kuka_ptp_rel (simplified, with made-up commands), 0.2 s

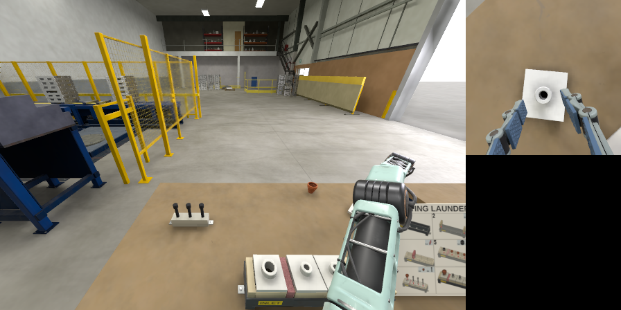R joints 37 65 -25 38 30 65 -26, 583 -525 87, 25 -13 -96, -48 -88 0, 58. Torso joints 338. Base. Camera 11 135 654, 89 0 -46, 0 -100 0

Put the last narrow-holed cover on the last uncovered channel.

PTP_REL {A1 0.14, A2 1.48, A3 0.25, A4 -0.89, A5 0.07, A6 -0.70, A7 0.21}
